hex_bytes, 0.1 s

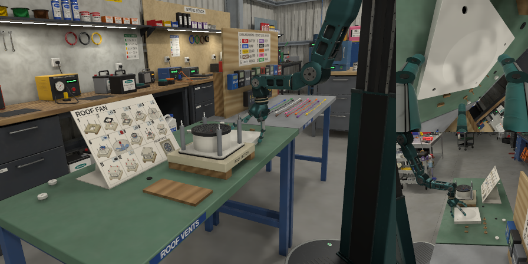R 214 371 1399, -47 82 32, -68 -57 46, 148, tips 0 -86 151, 73 42 153, -73 42 152. Base. Camera 1233, -2 26 97, 100 6 0

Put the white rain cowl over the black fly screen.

800808806800800800000800800800800800800800800800800800800
